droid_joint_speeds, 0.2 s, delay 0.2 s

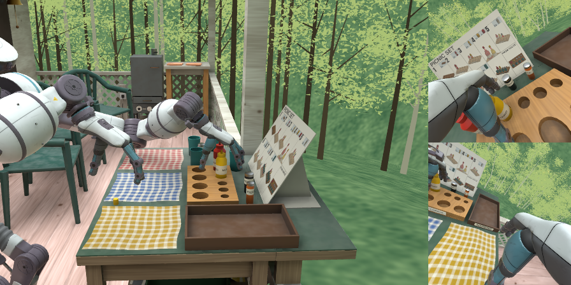R joints 123 48 -68 125 63 -97 70, 683 -119 198, 0 0 -100, 100 0 0, 119, tips 21 -14 152, 30 130 154, 6 130 155. L joints 95 40 -40 96 34 -96 48, 886 295 89, 1 3 -100, -95 -32 -2, 119, tips 21 13 152, 34 -129 154, 9 -129 155. Torso joints 283. Base. Camera 1215 -1056 633, -24 92 -31, 97 26 1

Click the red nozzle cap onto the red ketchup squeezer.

[0.00, 0.00, 0.00, 0.00, 0.00, 0.00, 0.00, 0.00, 0.000, 0.000, 0.000, 0.000, 0.000, 0.000, 0.000, 0.000, 0.000, 0.07, -0.01, 0.02, -0.01, 0.03, -0.07, -0.03, 0.15, 0.000, -0.048, 0.004, 0.000, 0.043, 0.004, 0.000, 0.035, 0.000, 0.000, 0.000, 0.000, 0.00]
